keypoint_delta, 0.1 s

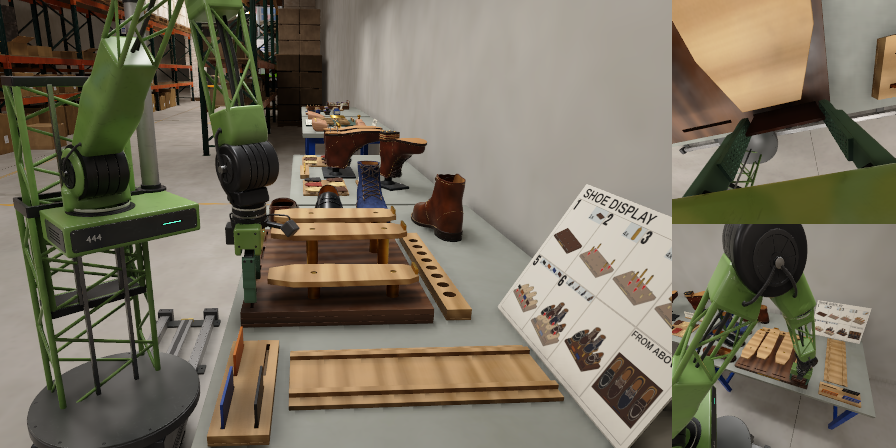R -160 405 912, 0 100 6, 7 6 -100, 89. Base. Camera 467, 0 29 96, 100 -1 0

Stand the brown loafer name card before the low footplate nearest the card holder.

R500505508500505485500495493 B500500500
